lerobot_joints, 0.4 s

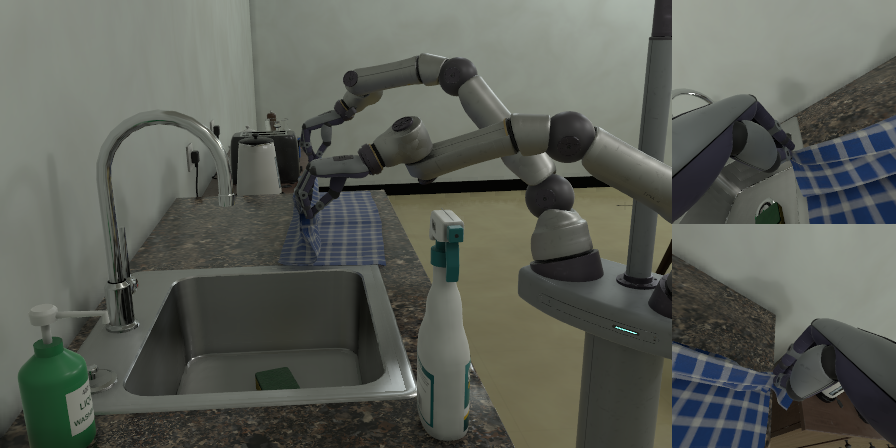R joints 63 18 65 13 33 -28, 284 -836 1027, 15 -14 -98, 66 -72 21, 0, tips 16 40 136, 22 52 137, 5 53 138, -12 53 134. L joints -49 68 58 -80 22 80, 610 -356 1027, 34 -28 -90, -79 43 -44, 0, tips 14 -45 135, 23 -55 138, 5 -53 135, -12 -53 133. Camera 1336 766 1387, -55 -78 -28, -81 58 -3
{"right_j1.pos": 62.8, "right_j2.pos": 18.1, "right_j3.pos": 65.0, "right_j4.pos": 12.9, "right_j5.pos": 33.2, "right_j6.pos": -28.4, "right_grip.pos": 0, "right_thumb_x.pos": 15.9, "right_thumb_y.pos": 40.1, "right_thumb_z.pos": 135.7, "right_index_x.pos": 22.5, "right_index_y.pos": 52.3, "right_index_z.pos": 137.1, "right_middle_x.pos": 5.5, "right_middle_y.pos": 53.1, "right_middle_z.pos": 137.8, "right_ring_x.pos": -11.9, "right_ring_y.pos": 53.0, "right_ring_z.pos": 133.7, "left_j1.pos": -49.1, "left_j2.pos": 67.6, "left_j3.pos": 57.6, "left_j4.pos": -79.6, "left_j5.pos": 22.1, "left_j6.pos": 79.8, "left_grip.pos": 0, "left_thumb_x.pos": 14.0, "left_thumb_y.pos": -45.0, "left_thumb_z.pos": 135.5, "left_index_x.pos": 22.7, "left_index_y.pos": -55.3, "left_index_z.pos": 138.2, "left_middle_x.pos": 5.5, "left_middle_y.pos": -52.8, "left_middle_z.pos": 135.4, "left_ring_x.pos": -11.9, "left_ring_y.pos": -52.5, "left_ring_z.pos": 133.4}

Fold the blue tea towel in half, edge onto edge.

{"right_j1.pos": 64.0, "right_j2.pos": 15.6, "right_j3.pos": 72.7, "right_j4.pos": 5.1, "right_j5.pos": 35.8, "right_j6.pos": -21.0, "right_grip.pos": 0, "right_thumb_x.pos": 20.8, "right_thumb_y.pos": 74.0, "right_thumb_z.pos": 119.4, "right_index_x.pos": 20.4, "right_index_y.pos": 31.3, "right_index_z.pos": 126.2, "right_middle_x.pos": 5.5, "right_middle_y.pos": 41.3, "right_middle_z.pos": 130.8, "right_ring_x.pos": -12.5, "right_ring_y.pos": 53.7, "right_ring_z.pos": 133.7, "left_j1.pos": -50.4, "left_j2.pos": 64.4, "left_j3.pos": 58.0, "left_j4.pos": -39.9, "left_j5.pos": 25.1, "left_j6.pos": 36.2, "left_grip.pos": 0, "left_thumb_x.pos": 21.4, "left_thumb_y.pos": -77.6, "left_thumb_z.pos": 118.4, "left_index_x.pos": 20.8, "left_index_y.pos": -30.6, "left_index_z.pos": 126.2, "left_middle_x.pos": 5.5, "left_middle_y.pos": -47.4, "left_middle_z.pos": 132.2, "left_ring_x.pos": -12.4, "left_ring_y.pos": -52.5, "left_ring_z.pos": 133.4}
